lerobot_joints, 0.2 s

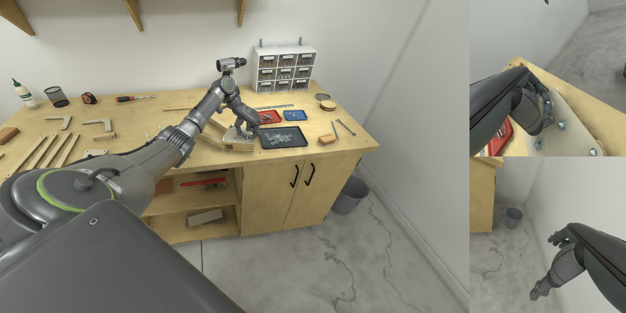R joints 25 44 94 40 -80 10, 688 -494 975, 0 0 -100, 100 0 0, 114, tips 18 -13 147, 25 124 148, 5 125 149, -15 125 145, -33 123 122. L joints 44 37 56 67 -93 -71, 737 427 960, 0 1 -100, -35 93 1, 0, tips 19 -41 128, 22 -64 130, 8 -54 75, -12 -51 67, -26 -50 61. Torso joints 812. Camera 123 49 1545, 58 42 -70, 59 -81 0
{"right_j1.pos": 24.8, "right_j2.pos": 43.6, "right_j3.pos": 94.0, "right_j4.pos": 39.9, "right_j5.pos": -79.8, "right_j6.pos": 9.9, "right_grip.pos": 100, "right_thumb_x.pos": 17.7, "right_thumb_y.pos": -12.6, "right_thumb_z.pos": 147.0, "right_index_x.pos": 25.1, "right_index_y.pos": 124.1, "right_index_z.pos": 148.4, "right_middle_x.pos": 4.7, "right_middle_y.pos": 124.6, "right_middle_z.pos": 149.1, "right_ring_x.pos": -14.9, "right_ring_y.pos": 125.1, "right_ring_z.pos": 144.7, "right_little_x.pos": -33.4, "right_little_y.pos": 122.9, "right_little_z.pos": 122.4, "left_j1.pos": 44.3, "left_j2.pos": 36.9, "left_j3.pos": 56.2, "left_j4.pos": 67.0, "left_j5.pos": -93.3, "left_j6.pos": -70.8, "left_grip.pos": 0, "left_thumb_x.pos": 19.1, "left_thumb_y.pos": -41.3, "left_thumb_z.pos": 128.0, "left_index_x.pos": 22.2, "left_index_y.pos": -64.3, "left_index_z.pos": 129.7, "left_middle_x.pos": 7.6, "left_middle_y.pos": -53.8, "left_middle_z.pos": 74.9, "left_ring_x.pos": -12.4, "left_ring_y.pos": -51.0, "left_ring_z.pos": 67.2, "left_little_x.pos": -26.3, "left_little_y.pos": -49.9, "left_little_z.pos": 60.9, "t1.pos": 812.2}

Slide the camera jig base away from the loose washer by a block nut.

{"right_j1.pos": 24.8, "right_j2.pos": 43.6, "right_j3.pos": 94.0, "right_j4.pos": 39.9, "right_j5.pos": -79.8, "right_j6.pos": 9.9, "right_grip.pos": 100, "right_thumb_x.pos": 17.7, "right_thumb_y.pos": -12.6, "right_thumb_z.pos": 147.0, "right_index_x.pos": 25.1, "right_index_y.pos": 124.1, "right_index_z.pos": 148.4, "right_middle_x.pos": 4.7, "right_middle_y.pos": 124.6, "right_middle_z.pos": 149.1, "right_ring_x.pos": -14.9, "right_ring_y.pos": 125.1, "right_ring_z.pos": 144.7, "right_little_x.pos": -33.4, "right_little_y.pos": 122.9, "right_little_z.pos": 122.4, "left_j1.pos": 42.9, "left_j2.pos": 35.6, "left_j3.pos": 60.2, "left_j4.pos": 67.3, "left_j5.pos": -94.3, "left_j6.pos": -68.7, "left_grip.pos": 1, "left_thumb_x.pos": 21.6, "left_thumb_y.pos": -50.5, "left_thumb_z.pos": 124.8, "left_index_x.pos": 23.1, "left_index_y.pos": -57.7, "left_index_z.pos": 126.0, "left_middle_x.pos": 7.6, "left_middle_y.pos": -53.9, "left_middle_z.pos": 74.9, "left_ring_x.pos": -12.6, "left_ring_y.pos": -51.3, "left_ring_z.pos": 67.1, "left_little_x.pos": -25.8, "left_little_y.pos": -49.9, "left_little_z.pos": 60.8, "t1.pos": 812.0}
